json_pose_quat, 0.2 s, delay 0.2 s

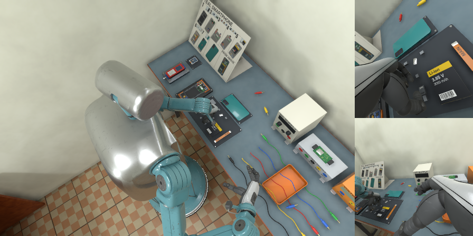R 268 -325 226, 0 82 -57, 100 0 0, 96, tips 15 -12 123, 21 106 124, 4 106 125. L 365 38 25, -34 3 -94, -90 -29 32, 16, tips 18 -25 106, 17 -69 108, 7 -44 74. Base. Camera 98 -472 1224, 10 46 -88, 84 -52 -17
{"right": {"position": [0.268, -0.325, 0.226], "rotation": [0.328, -0.627, -0.627, -0.326], "gripper": 0.096, "thumb": [0.015, -0.012, 0.123], "index": [0.021, 0.106, 0.124], "middle": [0.004, 0.106, 0.125]}, "left": {"position": [0.365, 0.038, 0.025], "rotation": [0.092, 0.791, -0.587, -0.146], "gripper": 0.016, "thumb": [0.018, -0.025, 0.106], "index": [0.017, -0.069, 0.108], "middle": [0.007, -0.044, 0.074]}, "base": [0.000, 0.000, 0.000]}

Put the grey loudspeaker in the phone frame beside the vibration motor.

{"left": {"position": [0.358, 0.038, 0.010], "rotation": [0.095, 0.791, -0.588, -0.143], "gripper": 0.017, "thumb": [0.017, -0.025, 0.106], "index": [0.017, -0.068, 0.108]}}
